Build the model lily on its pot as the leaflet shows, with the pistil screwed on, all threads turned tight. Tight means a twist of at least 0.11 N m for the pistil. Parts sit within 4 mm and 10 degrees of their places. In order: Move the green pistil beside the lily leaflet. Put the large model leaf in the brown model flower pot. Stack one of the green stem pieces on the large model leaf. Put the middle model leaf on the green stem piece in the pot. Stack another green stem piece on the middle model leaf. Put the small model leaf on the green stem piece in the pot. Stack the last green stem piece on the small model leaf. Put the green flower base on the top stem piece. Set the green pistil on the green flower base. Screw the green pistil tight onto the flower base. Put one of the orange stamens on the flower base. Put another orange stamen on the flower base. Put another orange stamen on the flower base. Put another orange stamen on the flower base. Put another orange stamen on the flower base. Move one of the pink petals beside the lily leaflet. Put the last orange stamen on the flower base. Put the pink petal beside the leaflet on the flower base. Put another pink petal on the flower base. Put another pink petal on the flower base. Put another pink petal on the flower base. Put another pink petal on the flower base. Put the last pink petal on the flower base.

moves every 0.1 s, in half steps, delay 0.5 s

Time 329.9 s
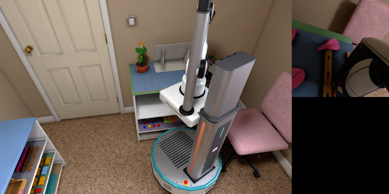C542 R631751589503599512597500476000t520554675i525571678m509562597r486558587l470557578e585592544

R466500493
R466498493
R467498495
R467500495
R467500495
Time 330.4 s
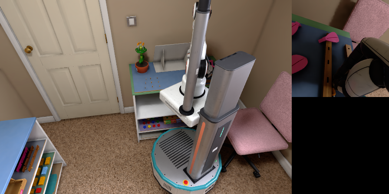C542 R622751587504599513597500476000t520554676i525571678m509562597r486558587l470557578e579591544

R467500495
R467500495i500505501
R467500495
R467498495
R470498494
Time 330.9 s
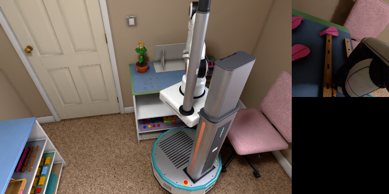C542 R613751586504599512597499476000t520554676i525571678m509562597r486558587l470557578e574591544

R474500496
R479500497
R480500495
R480498495
R480498498
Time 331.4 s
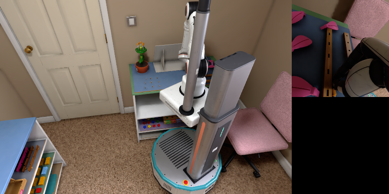C542 R605751585504599512597499476000t520554675i526571678m509562597r486558587l470557578e569590544

R481498497
R481500497
R480500495
R480498495
R481498497
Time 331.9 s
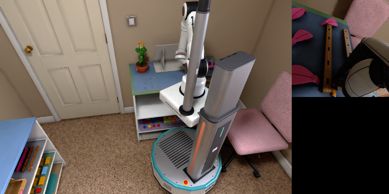C542 R598750584504599512597499476000t520554675i526571678m509562597r486558587l470557578e564590543

hold
R499500499
hold
hold
hold
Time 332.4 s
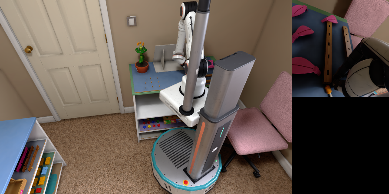C542 R592750583504599512597499476000t520554675i526571678m509562597r486558587l470557578e561590543

hold
R503480497
R504460498
R500442503
R493434510
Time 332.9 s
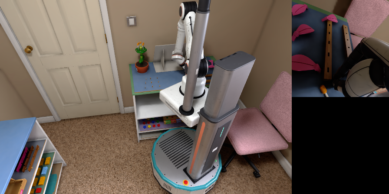C542 R592751583503599512597500476000t520554675i526571678m509562597r486558587l470557578e561590543

R491448513
R489472512499500501500
R495490506
hold
hold
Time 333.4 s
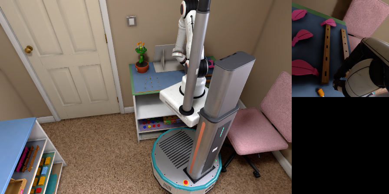C542 R592741584503599513597500476000t520554675i526571678m509562597r486558587l470557578e562583535

hold
hold
hold
hold
R501500499
